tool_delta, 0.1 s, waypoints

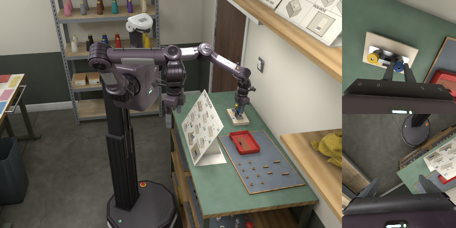R 6 741 1104, 0 100 0, 36 0 93, 110. L 460 1150 1794, 0 100 0, 36 0 -93, 26. Base. Camera 1238, -1 55 84, 100 1 0

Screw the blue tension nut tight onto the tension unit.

R501500500500500500500 L501501498499501558495 B500500500
